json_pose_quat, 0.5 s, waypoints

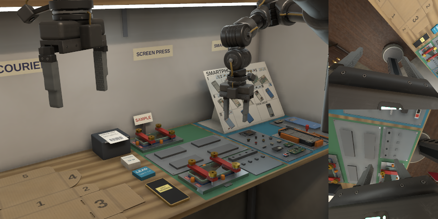R 412 -319 1014, 0 -1 -100, -99 17 0, 60. L 516 366 1258, 0 0 -100, 0 -100 0, 110. Base. Camera 133 802 1391, 43 -85 -29, -90 -44 -3
{"right": {"position": [0.412, -0.319, 1.014], "rotation": [0.003, 0.646, -0.764, 0.004], "gripper": 0.060}, "left": {"position": [0.516, 0.366, 1.258], "rotation": [0.000, 1.000, 0.000, 0.000], "gripper": 0.110}, "base": [0.000, 0.000, 0.000]}

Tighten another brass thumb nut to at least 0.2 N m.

{"done": true}
